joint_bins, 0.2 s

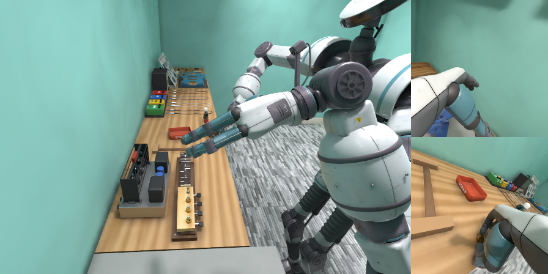R joints 78 86 -105 127 21 -73 121, 437 -505 0, 0 0 -100, 59 -81 0, 14, tips 24 34 133, 26 82 135, 9 54 93. L joints 51 40 2 133 36 -94 90, 660 298 507, 60 -57 -56, -71 -70 -5, 119, tips 21 14 152, 30 -130 154, 6 -130 154. Torso joints 523. Base. Camera 764 724 738, -18 -85 -49, -98 19 3

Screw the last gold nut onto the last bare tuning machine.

128 129 128 129 126 131 125 14 128 130 128 129 125 127 128 128 128 128 128 128 128 128 128 128 255 128 128 128 128 128 128 128 128 128 128 128 128 128
